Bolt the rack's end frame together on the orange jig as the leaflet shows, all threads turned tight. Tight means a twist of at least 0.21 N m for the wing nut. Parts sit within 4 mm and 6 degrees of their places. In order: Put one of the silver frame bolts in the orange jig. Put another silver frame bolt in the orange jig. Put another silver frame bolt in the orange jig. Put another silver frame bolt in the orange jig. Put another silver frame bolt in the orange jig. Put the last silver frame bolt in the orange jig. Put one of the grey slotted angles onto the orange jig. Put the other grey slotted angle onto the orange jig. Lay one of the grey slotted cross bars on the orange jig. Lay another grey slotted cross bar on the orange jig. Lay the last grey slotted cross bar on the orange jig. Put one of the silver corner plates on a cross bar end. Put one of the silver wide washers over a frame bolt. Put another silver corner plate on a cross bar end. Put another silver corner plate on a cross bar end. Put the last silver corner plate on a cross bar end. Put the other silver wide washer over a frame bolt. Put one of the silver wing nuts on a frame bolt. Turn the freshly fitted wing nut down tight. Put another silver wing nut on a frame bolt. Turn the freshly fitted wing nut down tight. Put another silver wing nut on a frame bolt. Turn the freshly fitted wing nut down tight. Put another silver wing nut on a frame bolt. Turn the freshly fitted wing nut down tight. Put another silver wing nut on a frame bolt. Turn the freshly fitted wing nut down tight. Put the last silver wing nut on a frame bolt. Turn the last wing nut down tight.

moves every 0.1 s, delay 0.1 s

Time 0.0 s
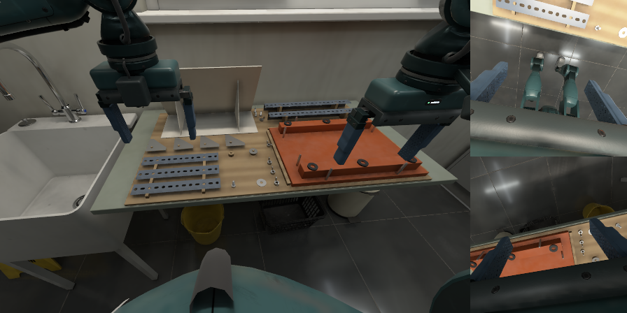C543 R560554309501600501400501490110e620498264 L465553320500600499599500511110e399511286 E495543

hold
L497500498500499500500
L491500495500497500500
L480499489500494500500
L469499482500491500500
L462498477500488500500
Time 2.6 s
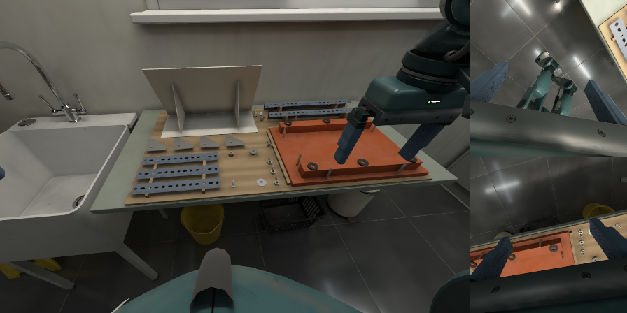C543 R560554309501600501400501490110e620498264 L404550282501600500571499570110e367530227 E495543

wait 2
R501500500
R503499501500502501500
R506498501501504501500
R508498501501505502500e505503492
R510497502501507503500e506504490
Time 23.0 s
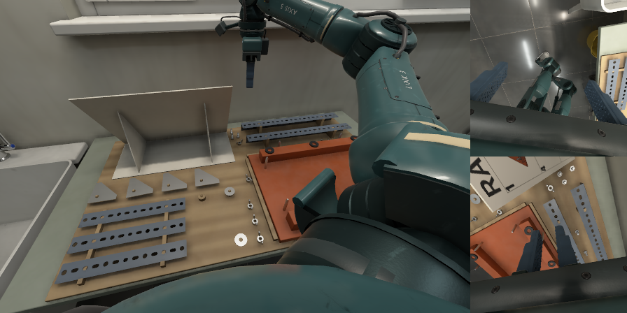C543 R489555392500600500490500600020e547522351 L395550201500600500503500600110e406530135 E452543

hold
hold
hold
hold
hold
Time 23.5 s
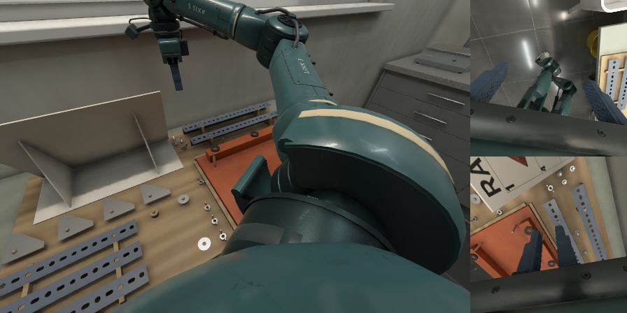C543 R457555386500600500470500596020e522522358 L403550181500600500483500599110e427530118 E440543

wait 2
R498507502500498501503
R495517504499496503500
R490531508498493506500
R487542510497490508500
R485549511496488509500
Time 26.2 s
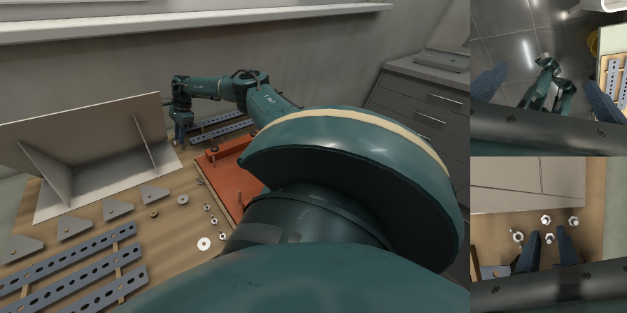C543 R442613397477596481436500577023e510547358 L403550181500600500483500599110e427530118 E440543

hold
R500500500
hold
hold
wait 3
R500493500
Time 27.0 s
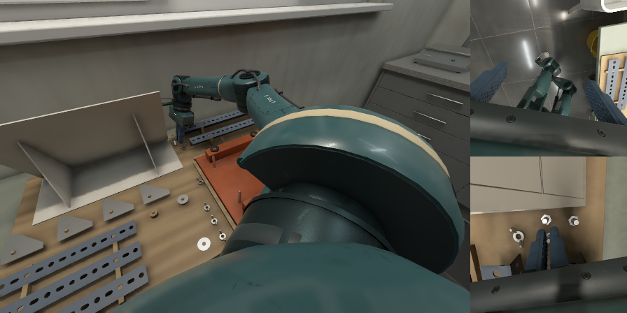C543 R442613397477596481436500577006e510547358 L403550181500600500483500599110e427530118 E440543

R500484500e503488501
R502470501500501500500e507484502
R506461501500502500500e513483503
R519461503500506500500
R533469505500509500500
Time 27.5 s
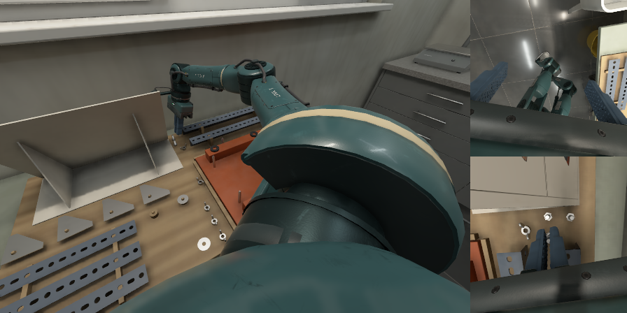C543 R444599397477596482438500578006e517539360 L403550181500600500483500599110e427530118 E440543

R544481507500512500500
R549493508499514500500
R551498508499515500500
R551498508500515500500
R551498508500514500500
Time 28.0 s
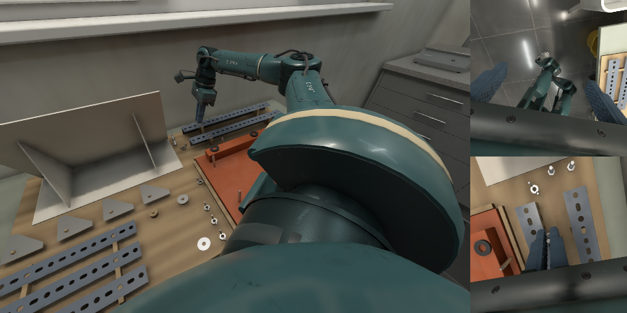C543 R470592401473595488460500592006e543538358 L403550181500600500483500599110e427530118 E440543

R552498508500514500500
R551498508500515500500
R551498508500515499500
R552499508500514499500
R552499508500514500500
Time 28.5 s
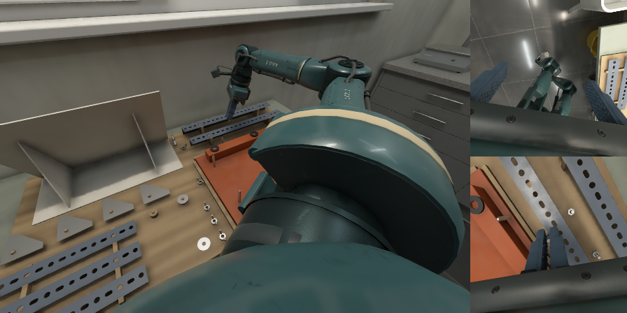C543 R498591406471595496487500599006e564540350 L403550181500600501483499599110e427530118 E440543

R552498508500515500500
R552498508500515500500e523505482
R551498508500514499500e520506483
R552499508500515499500e518506483
R552499508500515500500
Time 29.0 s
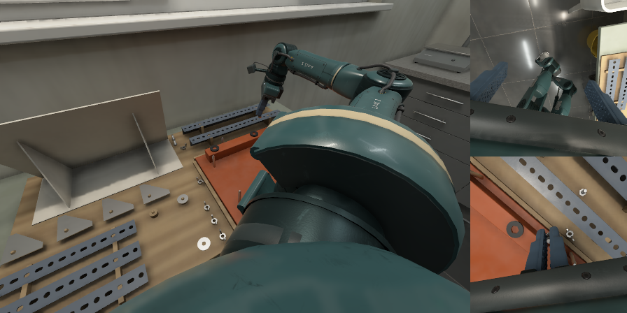C543 R527590411471595504515500599006e577542340 L403550181500600501483500599110e427530118 E440543

R552499508500514500500
R549500507501513499500
R544503506501513499500
R530506505500509500500
R516508503500504500500
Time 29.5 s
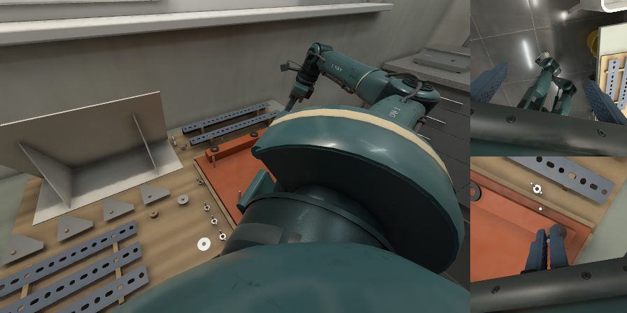C543 R553592415473595512540500592006e582543335 L403551181500600501483499599110e427530118 E440543

R506506501
R502502500500501500500
hold
hold
R495504501
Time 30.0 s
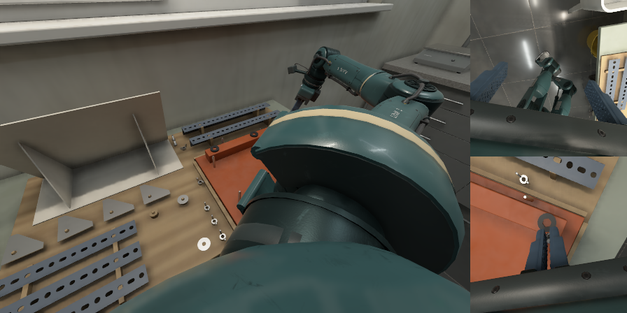C543 R556594415473595512542500591006e582543334 L403551181500600501483499599110e427530118 E440543

R491508502
R490511503
R491513503e496506504
R495511502e497505504
R498507501
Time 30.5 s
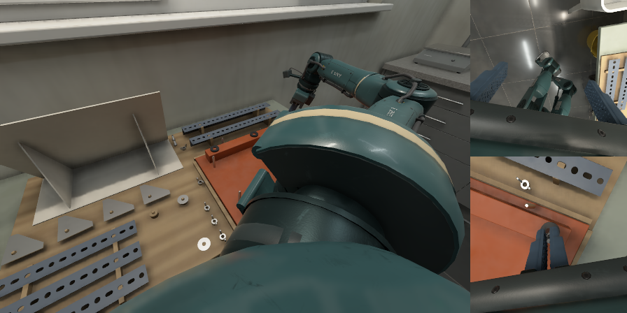C543 R551599416473595512542500591006e581544336 L403551181500600500483500599110e427530118 E440543

R500505500
R500503500
R500502500
hold
hold
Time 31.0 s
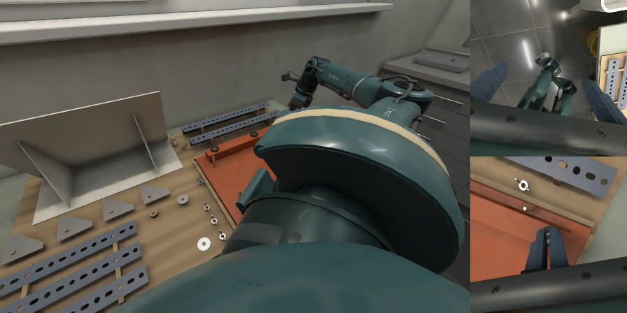C543 R551601416473595512542500591006e581544336 L403550181500600501483500599110e427530118 E440543

R500500500500500500514
hold
hold
hold
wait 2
R500495500
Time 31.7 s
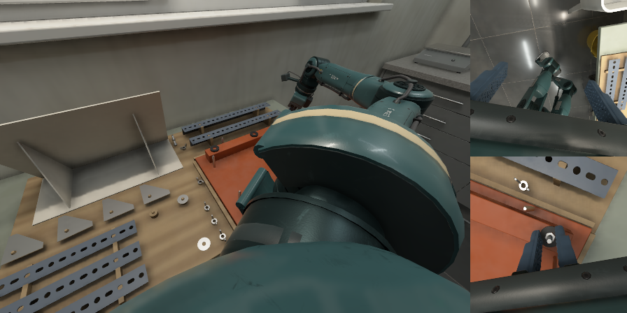C543 R551601416473595512542500591020e581544336 L403550181500600500483500599110e427530118 E440543

R500488500
R500479500
R500474500
R500478500
R499485500
